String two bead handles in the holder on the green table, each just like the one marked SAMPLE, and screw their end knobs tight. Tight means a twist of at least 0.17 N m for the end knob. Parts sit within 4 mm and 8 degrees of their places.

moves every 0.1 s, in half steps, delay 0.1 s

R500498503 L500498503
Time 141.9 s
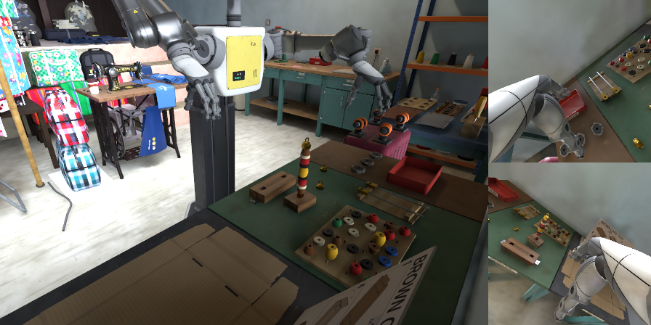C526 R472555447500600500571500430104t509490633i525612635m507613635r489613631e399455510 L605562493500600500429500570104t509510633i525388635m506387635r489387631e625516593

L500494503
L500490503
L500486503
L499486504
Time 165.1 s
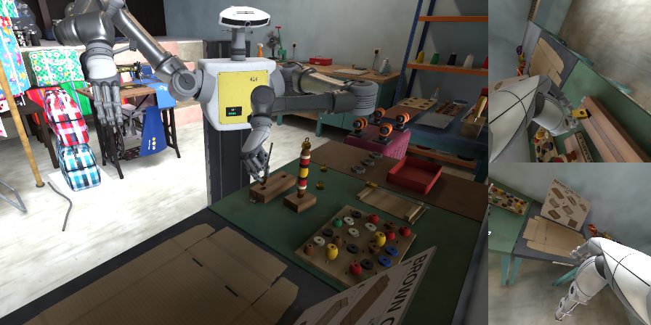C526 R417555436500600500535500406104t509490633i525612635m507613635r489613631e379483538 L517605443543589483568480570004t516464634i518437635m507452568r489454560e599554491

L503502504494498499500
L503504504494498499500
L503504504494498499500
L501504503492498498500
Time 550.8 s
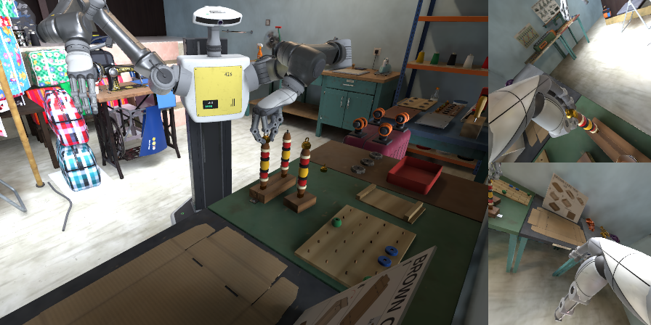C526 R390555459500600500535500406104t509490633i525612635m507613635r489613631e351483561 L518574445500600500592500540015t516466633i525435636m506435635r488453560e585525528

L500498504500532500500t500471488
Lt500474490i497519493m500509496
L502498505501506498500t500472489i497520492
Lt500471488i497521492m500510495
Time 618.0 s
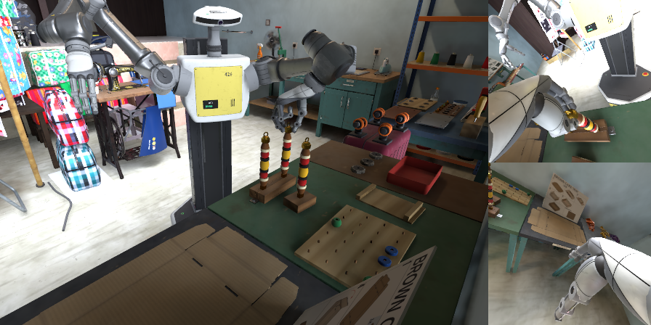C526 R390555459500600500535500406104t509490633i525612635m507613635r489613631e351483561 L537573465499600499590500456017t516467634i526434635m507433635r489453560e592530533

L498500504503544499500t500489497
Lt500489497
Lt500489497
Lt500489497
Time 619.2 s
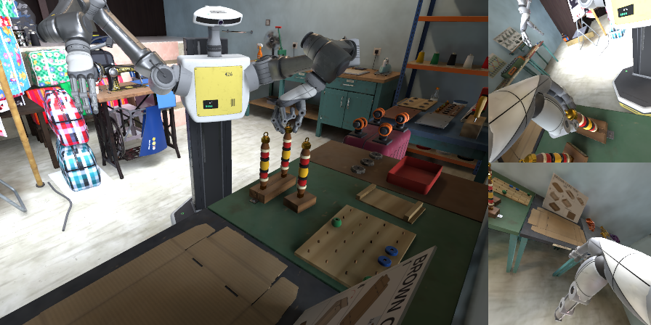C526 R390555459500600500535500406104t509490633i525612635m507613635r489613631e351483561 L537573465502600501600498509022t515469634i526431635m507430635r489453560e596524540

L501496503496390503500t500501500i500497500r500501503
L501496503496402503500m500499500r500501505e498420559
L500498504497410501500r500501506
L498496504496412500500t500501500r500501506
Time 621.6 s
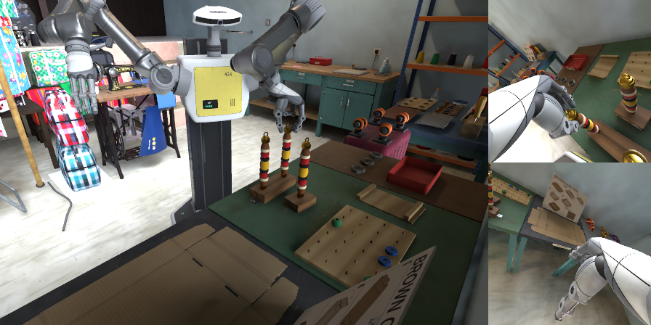C526 R390555459500600500535500406104t509490633i525612635m507613635r489613631e351482561 L537573465500600500405500470025t515470634i526429635m507429635r489457571e554491528

L501498503t501496500i500505500m500504500
Lt500501500i500501500m500504500
hold
Lt500498499i500502499m500499500
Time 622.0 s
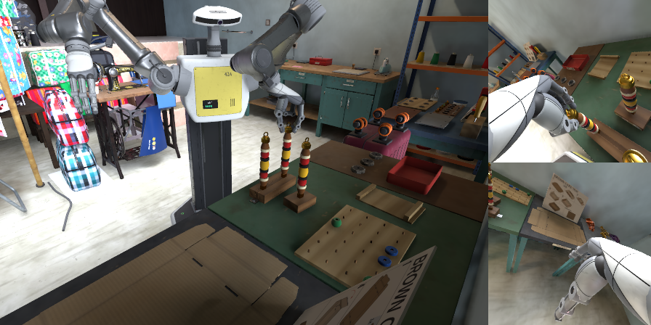C526 R390555459500600500535500406104t509490633i525612635m507613635r489613631e351482561 L537573465500600500405500470020t515469634i526432636m507433635r489457571e554491528

Lt501492498i499504499m500500499r500500499
Lt501490498i499504499m500501499r500500497
Lt501494499
L501498503500508500500t500494499m500503499r500500497
L501498503499522502500t500493499i499505499r500500497
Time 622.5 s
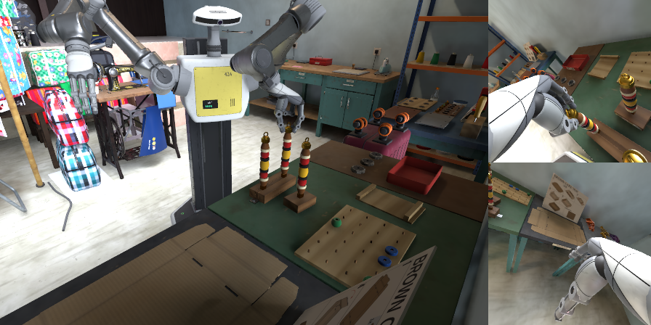C526 R390555459500600500535500406104t509490633i525612635m507613635r489613631e351482561 L537573465500600500405500470018t516467634i526433635m507433635r489457569e554491528

L503498504499546502500t501492498r500500497
L503498504499578502500t501491498i499505499r500500497e548488534
L503498504500602500500t501490497i499506498m500503499r500499497
L503498504500612500500t501490497i499507498m500504499r500499497
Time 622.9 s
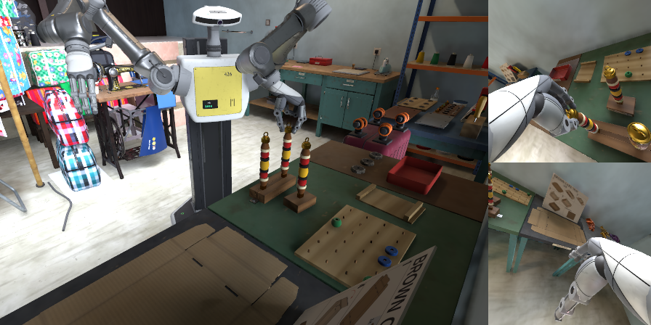C526 R390555459500600500535500406104t509490633i525612635m507613635r489613631e351482561 L537573465500600501401500511018t516467634i525433636m507433635r490457565e560489533

L501500503499616502500t501488497r500499497e597514560
L501500503498614504500t501488497m499505498r500499498
L500498504498614504500t501488497
L501498503499614502500t500489497i499507498r500499499e593540565
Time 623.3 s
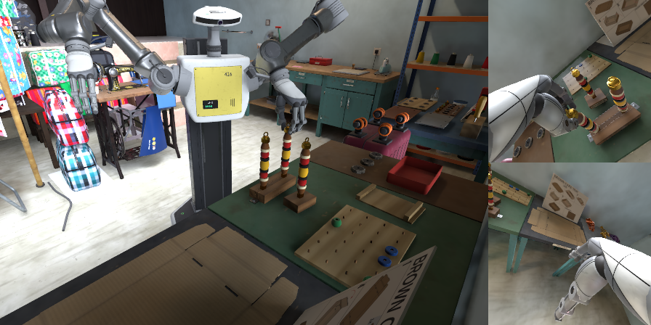C526 R390555459500600500535500406104t509490633i525612635m507613635r489613631e351483561 L537573465500600501440499580017t516466634i526433636m507434635r489455562e578491544

L501500503499614502500t500489497r499499499
L501498503498612504500t500489497r499499499e558532550
L503498504498606504500t500489497r500499499
L504498502498598504500t500489497
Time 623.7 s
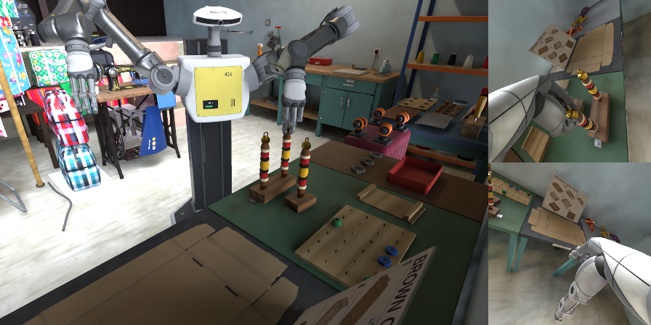C526 R390555459500600500535500406104t509490633i525612635m507613635r489613631e351483561 L536573465501600501515499599017t516466634i526433635m506434634r489454561e594498556

L502498501499590502500t500489497e532556493
L500498500501590503500t500489497m501504499e542602469
L501500503501598503500t500489497e533616454
L501500503503606504500t500489497
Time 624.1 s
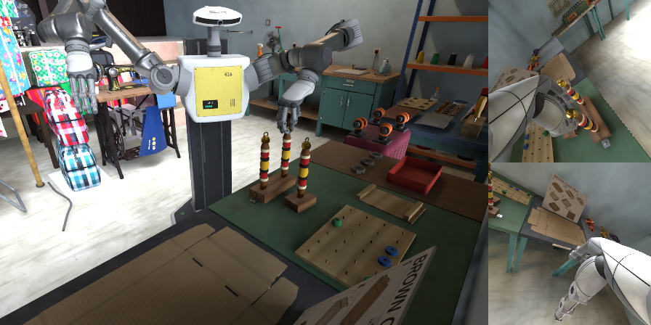C526 R389555459500600500535500406104t509490633i525612635m507613635r489613631e351483561 L536573465502600500566498575017t516466634i526433635m506434635r489454560e600509556

L500498504503610504500t500489497
L498498504504614502500t500489497
L498498504502616501500t500489497e439546406
L496498503502616501500t500489497
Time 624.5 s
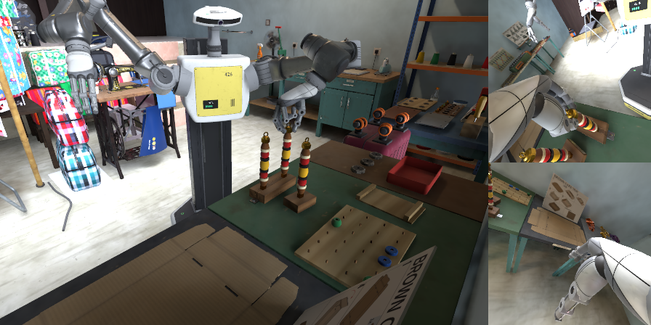C526 R390555459500600500535500406104t509490633i525612635m507613635r489613631e351483561 L537573465501600499600499497017t516467634i526433636m507434635r489454560e599526542

L498500504503614499500t500489497e414516412
L498500504503590499500t500489497
L498498504503548499500t500489497e454496462
Lt500489497
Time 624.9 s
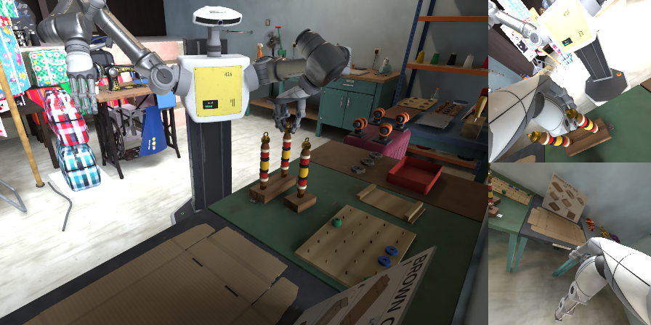C526 R390555459500600500535500406104t509490633i525612635m507613635r489613631e351483561 L537573465500600499578499437017t516467634i526433635m507434635r489454560e585530527

Lt499489497
Lt499489497
L499498502501494498500t500494498i499504499m500502499
L499498502500484500500t500499500i500501500m500501500
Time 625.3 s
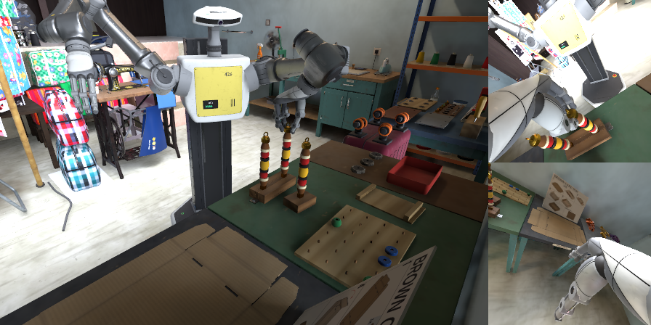C526 R390555459500600500535500406104t509490633i525612635m507613635r489613631e351483561 L537573465500600500574500432017t516467634i526433636m507434635r489454560e583529525

L501498503500460500500t500501500i500499500m500499500
L503498504500424500500e553490550
L505500504500398500500t500501500i500499500m500499500
L505498504497386501500i500499500m500499500e571468588
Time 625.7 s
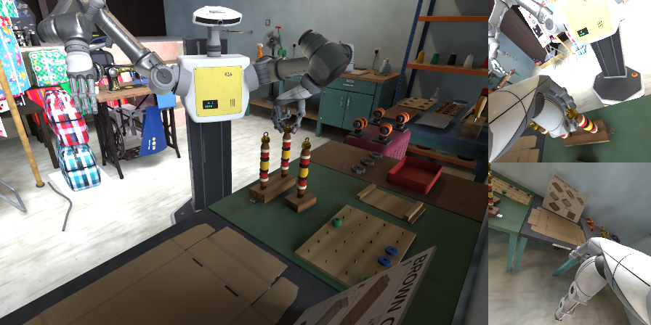C526 R390555459500600500535500406104t509490633i525612635m507613635r489613631e351483561 L536573465502600501594499465020t515469634i526432636m507432635r489454560e588528530

L501498503497384501500t499503500i500496500m500496500
L501496503496386503500e542442587
L501496503496390503500r500500501
L500496504496400503500i500498500r500502504e504422562
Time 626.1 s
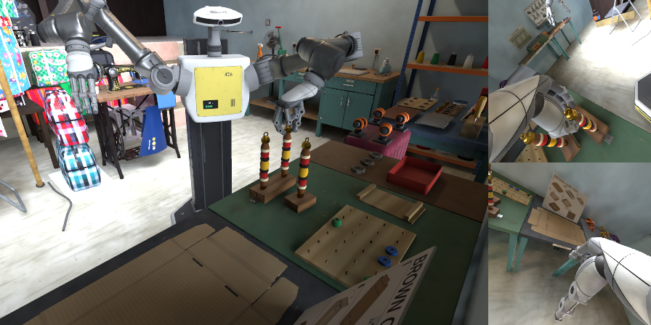C526 R390555459500600500535500406104t509490633i525612635m507613635r489613631e351483561 L537574465502600502590498544027t515471634i526428636m507429635r489454560e600519547

L498498504497408501500m500499500r500501506
L500496504496412500500r500501506e479430530
L500498504496412500500r500501506
L500498504497410501500r500501505e485482495
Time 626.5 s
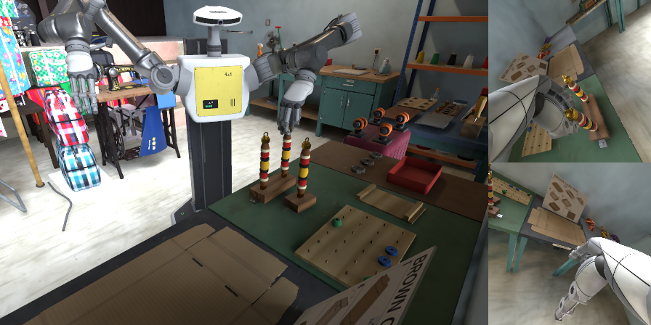C526 R390555459500600500535500406104t509490633i525612635m507613635r489613631e351483561 L537573465501600502550498586028t515472634i526427636m507428635r489455566e599504557

L499500502497400501500r500501504
L502498501498390499500
L499498502497386496500e432466438
L499496502499384497500
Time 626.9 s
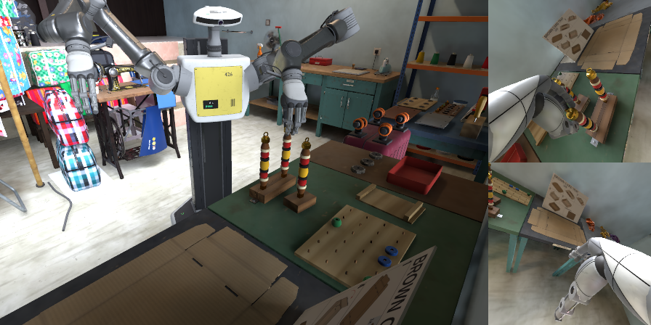C526 R390555459500600500535500406104t509490633i525612635m507613635r489613631e351483561 L537573465498600501473498596028t515472634i526427636m507427635r489456571e593500553

L499496502499384497500e401462428
L501498503500384496500
L501498503500386496500e395480432
L501498503502386496500
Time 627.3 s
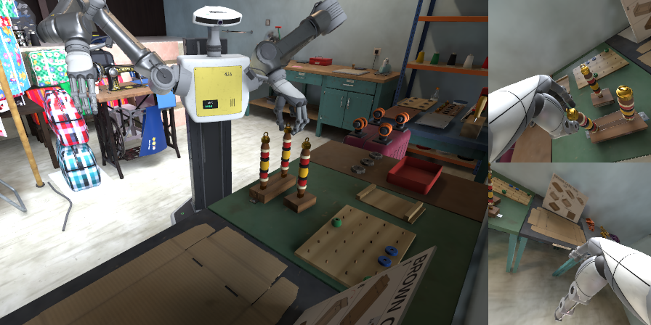C526 R390555459500600500535500406104t509490633i525612635m507613635r489613631e351483561 L537574465498600500411499546028t515472634i526427636m507427635r489456571e576493540

L501496503502384496500e404500441
L500496504504398497500e404492456
L498496504501440498500
L498496504501478498500
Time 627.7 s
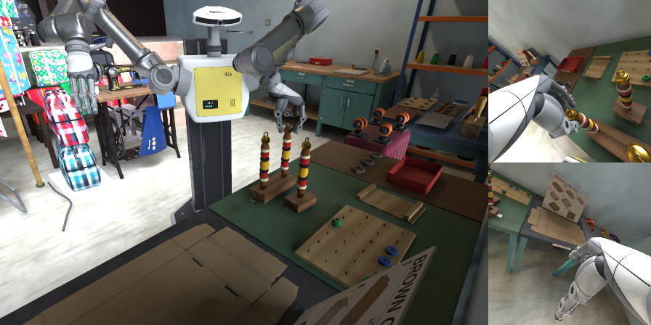C526 R390555459500600500535500406104t509490633i525612635m507613635r489613631e351482561 L537574465499600500404499474028t515472634i526427636m507427635r489456571e557491530

hold
hold
hold
hold
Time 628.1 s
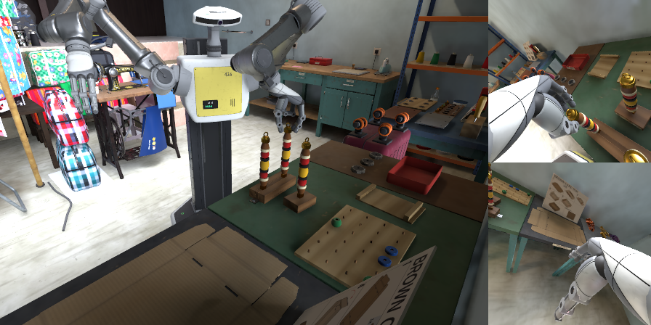C526 R390555459500600500535500406104t509490633i525612635m507613635r489613631e351483561 L537573465500600500405500470028t515472634i526427636m507427635r489456571e554491529

hold
L502498501
hold
hold
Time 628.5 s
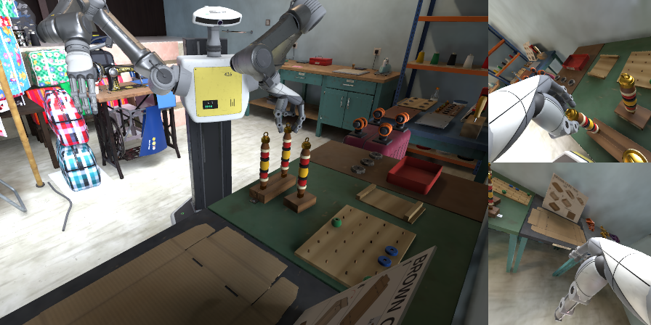C526 R390555459500600500535500406104t509490633i525612635m507613635r489613631e351483561 L537573465500600500405500470028t515472634i526427636m507427635r489456571e554491529

hold
Lt501497500i500504500m500502500
Lt501494500i500506500m500505500
Li500506500
Lt501495500i500506500m500505500
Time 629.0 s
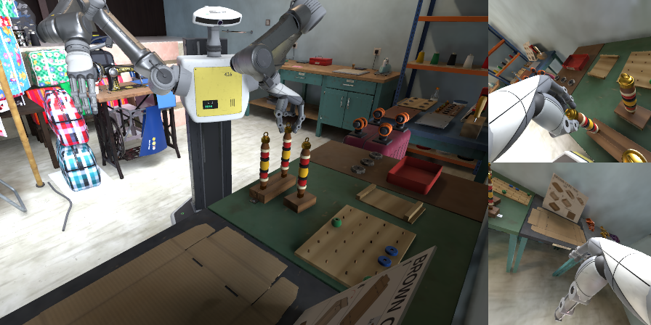C526 R390555459500600500535500406104t509490633i525612635m507613635r489613631e351483561 L537573465500600500405500470021t515468634i526431636m507430635r489456571e554491528

Lt500500499i500502500m500505500
Lm500505500
Lt501494498i499504498m500501499
Lt501488497i499505498m500501498r500500498
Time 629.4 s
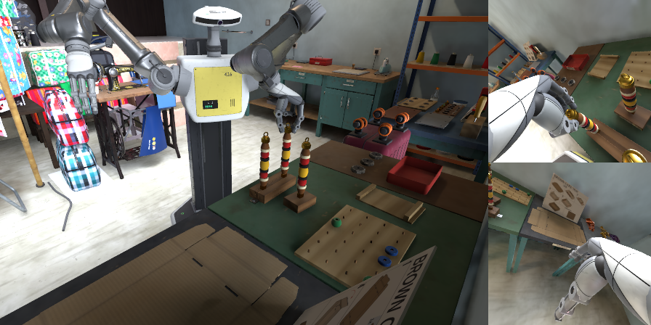C526 R390555459500600500535500406104t509490633i525612635m507613635r489613631e351483561 L537573465500600500405500470019t515469634i526434636m507435636r489456571e554491528

L501500503500506500500t501487498r500500497
L500498504500520500500t501489498i499505499m499503499r500500497
L502498505497540501500t501491498i499506498r500500497
L503500504497572501500t501491498i499507498r500500497e542486532
L504500502500598500500t501490497i498508498m500505498r500500497
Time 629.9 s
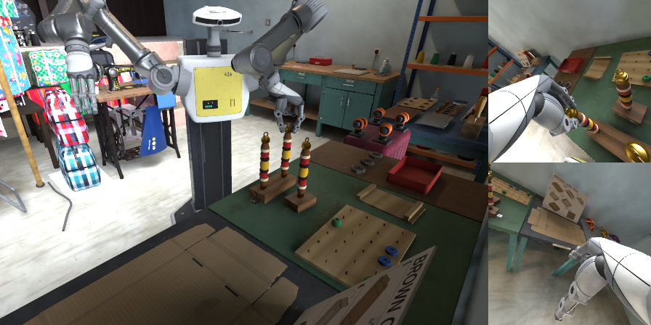C526 R390555459500600500535500406104t509490633i525612635m507613635r489613631e351483561 L537573465500600500401500484017t516466634i526433636m506433635r489456568e557490530

L501498503500612500500t501489497r500500497
L501500503499614502500t501488497i498508498r500499497e596512559
L501500503499614502500t501488497m500505498r500499497
L501500503499614502500t501488497r500499497
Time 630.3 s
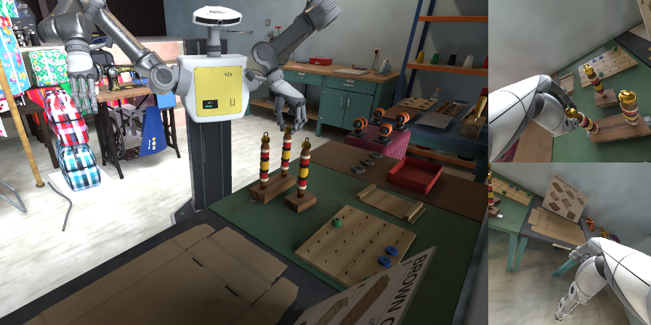C526 R390555459500600500535500406104t509490633i525612635m507613635r489613631e351483561 L537573465500600500411500546017t516466634i526433636m506433635r489456564e572489541

L501500503499614502500t501488496r500499498e596540564
L503500504498614504500t500488496
L503500504498612504500t500488496r500498499
L503500504498608504500t500488497e542524538
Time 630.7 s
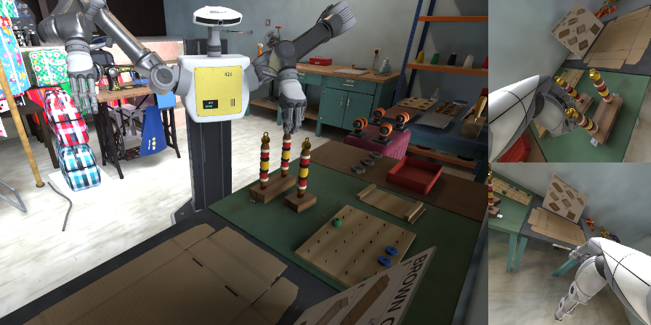C526 R390555459500600500535500406104t509490633i525612635m507613635r489613631e351483561 L536573465501600501482499598017t516466634i526434636m506434635r489455561e590496553

L502500501499598502500t500488497
L501498498499590502500t500488497e527546495
L501500498501590503500t500487497e542598473
L504500502501598503500t500487497e538618458
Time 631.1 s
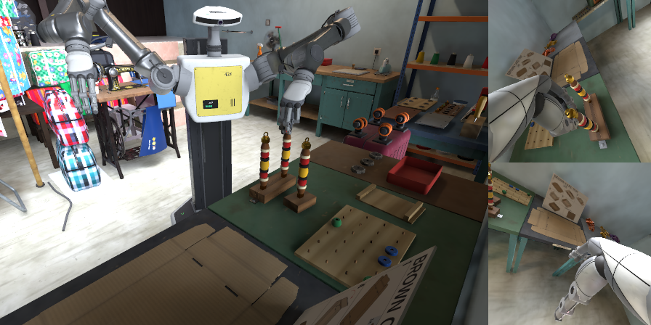C526 R390555459500600500535500406104t509490633i525612635m507613635r489613631e351483561 L537573465501600500544499590017t516467634i526434636m506434635r489453560e597502558

L503500504501604503500t500488497
L500500504503610504500t500488496
L496500503504614502500t500488496
L496500503504614502500t500488496e441550405
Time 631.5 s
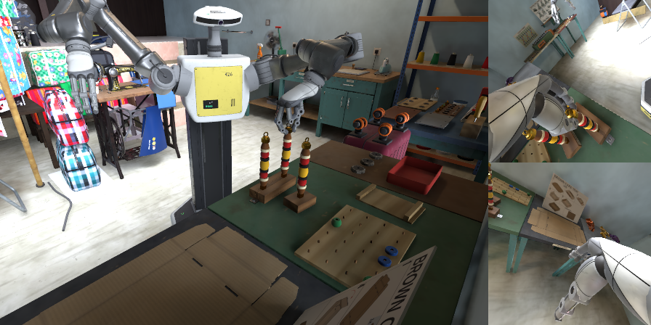C526 R390555459500600500535500406104t509490633i525612635m507613635r489613631e351483561 L537573465501600499595499531016t516466634i526434636m506434635r489453560e601522547

L498500504502614501500t499488497
L498500504503614499500t499488497e415518410
L498500504503598499500t499488497
L498498504503558499500t499488497e448500457
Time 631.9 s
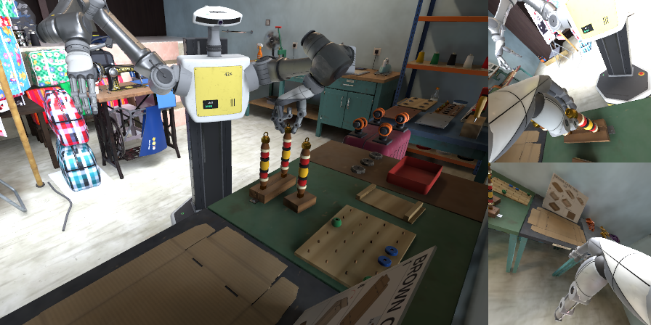C526 R390555459500600500535500406104t509490633i525612635m507613635r489613631e351483561 L537574465500600499588500453017t516467634i526434636m506434635r489453560e589530530

Lt499488497
Lt499488497
Lt499487496
Lt499487496
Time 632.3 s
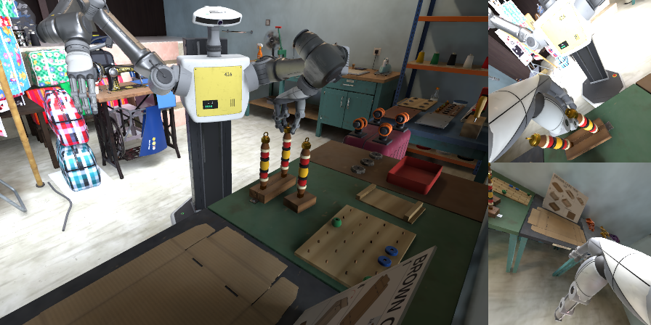C526 R390555459500600500535500406104t509490633i525612635m507613635r489613631e351483561 L537573465500600500573500432017t516467634i526434636m506434635r489453560e583530525

Lt499488496
L498500504t499488497
Lt499488497
Lt498488497
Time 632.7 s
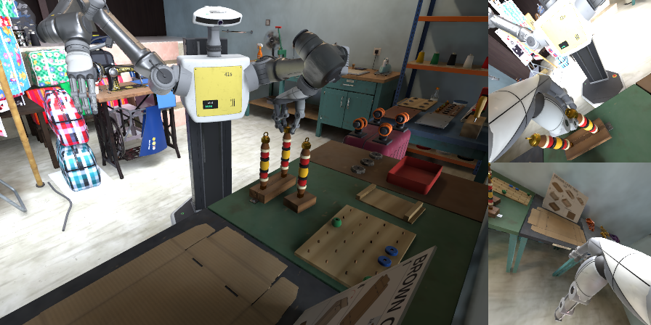C526 R390555459500600500535500406104t509490633i525612635m507613635r489613631e351483561 L536574465500600500574500432017t516466634i526434636m506434635r489453560e582530525

Lt498488497
Lt498488497
Lt498489497i499507498m500503499
L501498503500490500500t499496499i500503499m500501499
L501498503500478500500t500501500i500499500m500499500
L501500503500446500500
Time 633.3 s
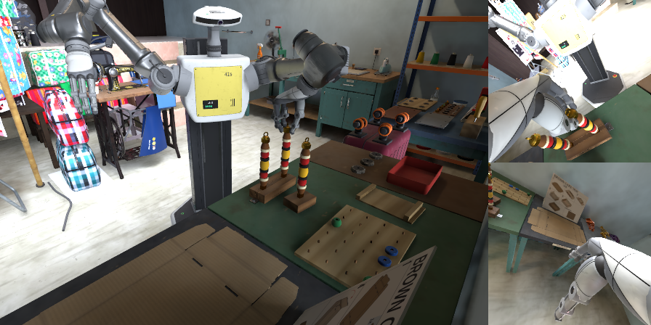C526 R390555459500600500535500406104t509490633i525612635m507613635r489613631e351483561 L536574465500600500574500433017t516467634i526434636m506434635r489453560e583529525

L501500503500412500500t500501500i499499500e560484560
L503498504500390500500i500499500m500499500
L503496504497386501500t500502500i500498500m500497500e567462590
L503496504497384501500t499504500i500494500m500495500r500501502
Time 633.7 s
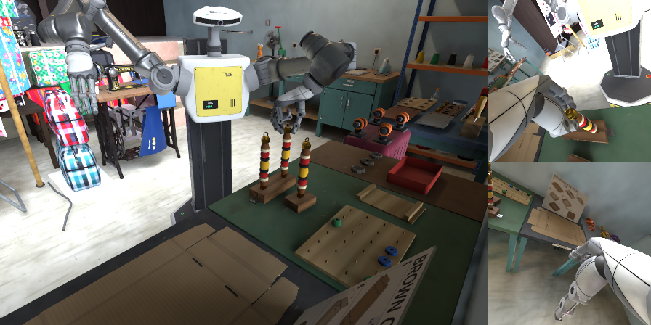C526 R390555459500600500535500406104t509490633i525612635m507613635r489613631e351483561 L536574465502600501598499482021t515469634i526432636m506432635r489453560e593526536

L501496503496386503500i500495499r500503506e536434586
L501498503496392503500t500501499i500497499r500503507
L501496503495404502500r500502507e495418556
L501498503496410500500t500499500r500501505
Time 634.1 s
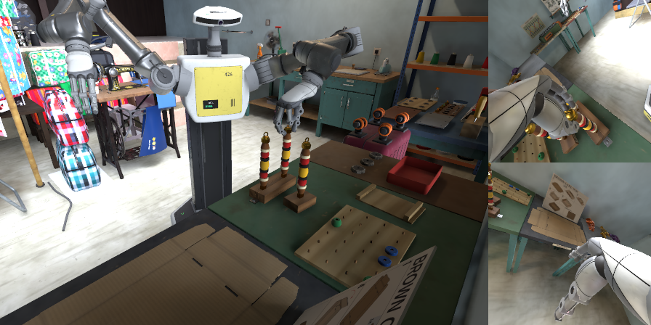C526 R390555459500600500535500406104t509490633i525612635m507613635r489613631e351483561 L536574465501600502581498558029t515472634i526427635m506428635r489456565e601514552

L500496504497414501500r500500504
L498498504497412501500e474454508
L500498504498406499500
L501498503496396498500e458468468
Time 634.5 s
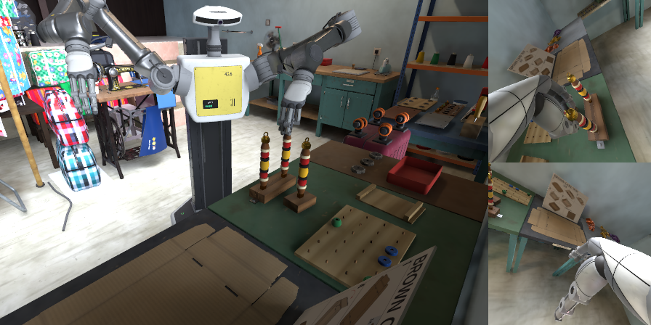C526 R390555459500600500535500406104t509490633i525612635m507613635r489613631e351483561 L536574465499600502531498595028t515471634i526427635m506427635r489456571e597501558

L500498500496388498500
L500496500496384498500e421462438
L499496502499384497500
L501496503502384496500e393464431
